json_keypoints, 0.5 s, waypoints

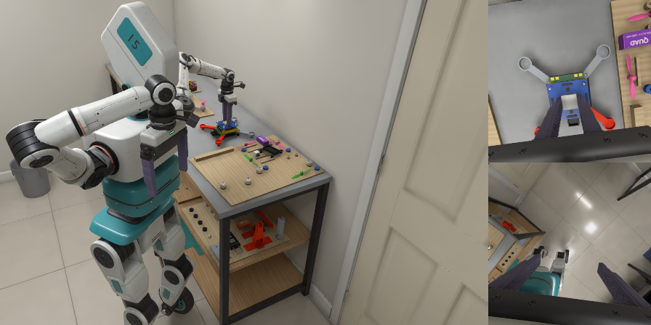R 318 -194 403, 0 0 -100, 0 -100 0, 128. L -31 754 77, 0 1 -100, 84 -55 0, 33. Base. Camera 881 -875 1020, -37 75 -54, 89 46 3
{"right": {"points": [317.9, -193.8, 523.0, 317.9, -119.7, 403.1, 317.9, -267.7, 403.0]}, "left": {"points": [-31.7, 753.5, 196.8, -9.1, 739.8, 76.8, -53.2, 768.7, 76.8]}, "base": [0.0, 0.0, 0.000]}

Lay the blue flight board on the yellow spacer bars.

{"right": {"points": [318.2, -194.0, 523.4, 318.2, -119.9, 403.5, 318.1, -267.9, 403.3]}, "left": {"points": [-31.6, 753.4, 180.8, -22.7, 748.7, 60.8, -39.6, 759.8, 60.8]}}
